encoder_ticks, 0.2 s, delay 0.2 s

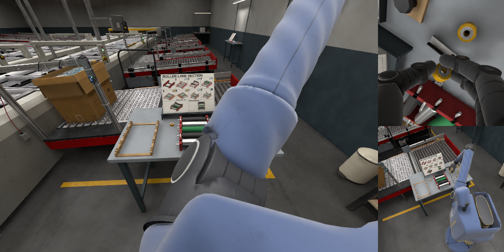R joints 31 133 -107 98 6 29 -54, 56 -1011 72, 39 -9 -92, -63 70 -34, 13, tips 0 -19 176, 15 6 173, -15 26 179. Torso joints 673. Base. Head -74 37. Camera 73 -94 653, 22 -77 -60, -96 -28 0
2406,3564,827,3168,2120,2376,1435,13,0,-19,176,15,6,173,-15,26,179,673,0,0,2048,1208,2465

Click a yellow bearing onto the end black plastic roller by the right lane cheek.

2473,3495,749,3092,2356,2476,1576,0,0,-11,172,15,10,174,-15,7,173,674,0,0,2048,1209,2465
